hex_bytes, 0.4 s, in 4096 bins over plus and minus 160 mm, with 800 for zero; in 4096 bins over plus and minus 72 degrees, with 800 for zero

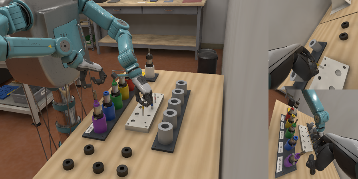R -191 462 906, 0 100 0, 90 0 44, 13, tips 17 28 106, 17 66 108, 6 44 74. L 7 595 954, 0 100 0, -69 0 72, 0, tips 18 -35 106, 19 -54 107, 7 -44 63. Base. Camera 702, -3 47 88, 100 6 0

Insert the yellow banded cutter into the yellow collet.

43F748946800800800DD1800800800800800800800800800663B5D5868067FB860FFF800800800800800800800800800800800800
